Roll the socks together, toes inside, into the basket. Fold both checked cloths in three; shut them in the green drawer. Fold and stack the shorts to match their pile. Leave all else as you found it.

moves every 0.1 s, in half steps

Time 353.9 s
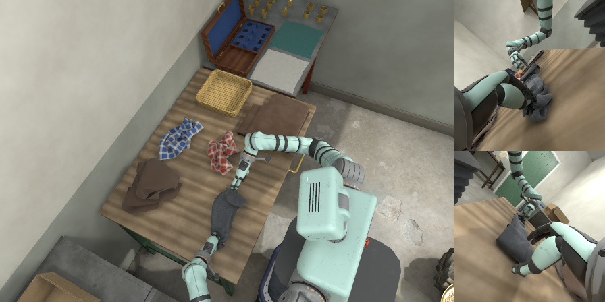C560 R498824392480593468450463422057t513504604i518574605m503574605e585813430 L475835336518588544467547418000t511457602i518461604m502460604e485804232

R491520486482500514500
R490520484482500514500
R490518482482500512500
R490516480484500510500
R490512482489500508500
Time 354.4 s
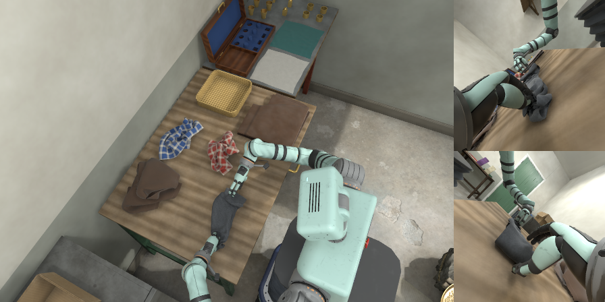C560 R495830387471584454455445430057t513504604i518574605m503574605e586822420 L475835336518588544467547418000t511457602i518461604m502460604e485804232

R493508487493502506500
R496504493
hold
hold
R502502500498500500500t500503500i500497500m500497500
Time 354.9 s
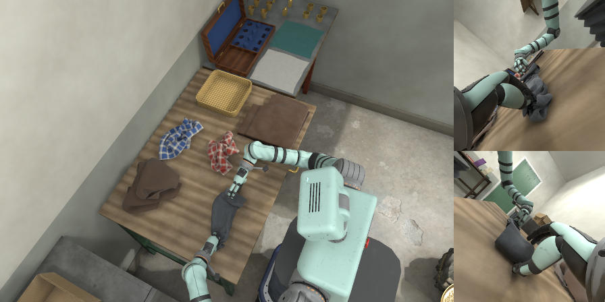C560 R494830386469582452455443431056t513505604i518574605m503574605e586824418 L475835336517588544467547418000t511457602i518461604m502460604e485804232

R502504500t500506500i500494500m500495500
R500506500498500502500m500495500
R500504498t500505500i500495500m500495500
R499502496498500500500t500504500i500495500m500495500
R499502496t500504500i500495500m500495500
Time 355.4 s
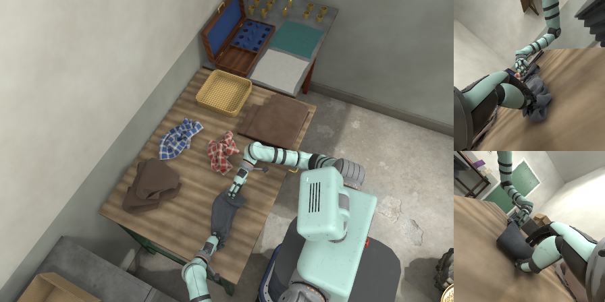C560 R494832385468581451456441432039t513515604i518566605m503566605e586825417 L475835336518588544467547418000t511457602i518461604m502460604e485804232

R499502496498500502500t500503500i500495500m500495500
R499502496t500503500i500495500m500495500
R499502496498500502500t500503500i500495500m500495500
R499502496i500496500m500495500
R500502498498500500500t499502500i500496500m500495500
